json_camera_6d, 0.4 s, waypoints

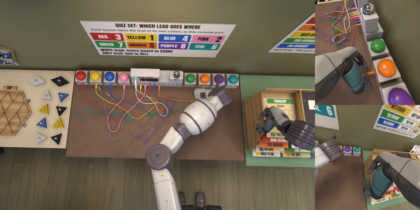R 477 86 901, -25 38 89, 49 -75 45, 10, tips 24 37 133, 26 80 135, 9 54 92. L 297 -93 1227, 35 -19 92, 92 -12 -38, 9, tips 24 -37 133, 27 -80 136, 9 -54 84. Base. Camera 1236, 1 -22 -98
{"right": {"position": [0.477, 0.086, 0.901], "rotation": [-0.839, -0.545, -0.002, 0.486, -0.749, 0.450], "gripper": 0.010, "thumb": [0.024, 0.037, 0.133], "index": [0.026, 0.080, 0.135], "middle": [0.009, 0.054, 0.092]}, "left": {"position": [0.297, -0.093, 1.227], "rotation": [-0.181, -0.974, -0.135, 0.917, -0.118, -0.380], "gripper": 0.009, "thumb": [0.024, -0.037, 0.133], "index": [0.027, -0.080, 0.136], "middle": [0.009, -0.054, 0.084]}, "base": [0.000, 0.000, 0.000]}

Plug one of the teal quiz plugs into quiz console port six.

{"right": {"position": [0.477, 0.086, 0.900], "rotation": [-0.837, -0.547, 0.006, 0.490, -0.744, 0.454], "gripper": 0.011, "thumb": [0.024, 0.037, 0.133], "index": [0.026, 0.080, 0.135], "middle": [0.009, 0.055, 0.092]}, "left": {"position": [0.300, -0.041, 1.181], "rotation": [-0.173, -0.976, -0.135, 0.918, -0.110, -0.382], "gripper": 0.011, "thumb": [0.024, -0.035, 0.133], "index": [0.027, -0.080, 0.135], "middle": [0.009, -0.055, 0.092]}, "base": [0.000, 0.000, 0.000]}
